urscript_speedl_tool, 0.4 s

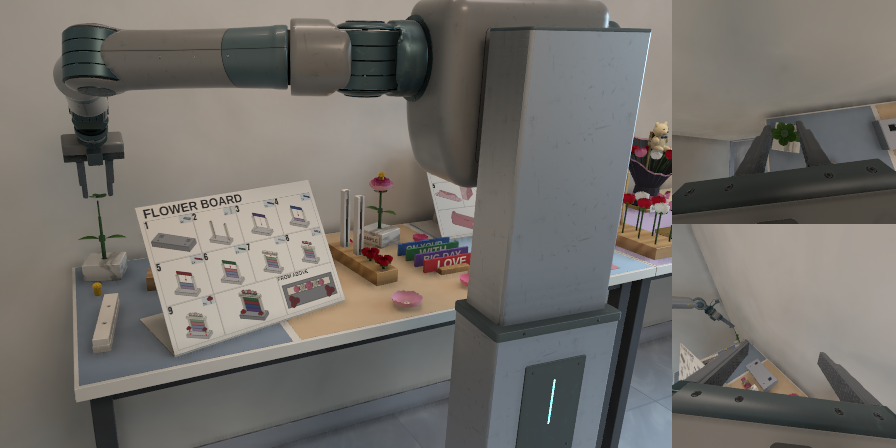R 199 101 1624, -91 35 21, 31 25 92, 128. L -584 359 1358, -21 86 47, 91 0 42, 45. Base. Camera 585, 0 31 95, 100 -1 0

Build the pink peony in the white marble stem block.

speedl(in_tool([0.000, -0.001, -0.001, 0.00, 0.00, 0.00]), a=5) # right
rq_move(0) # right
speedl(in_tool([-0.008, -0.002, 0.026, 0.00, 0.00, 0.00]), a=5) # left
rq_move(170) # left
set_base([0.000, 0.000, 0.000])
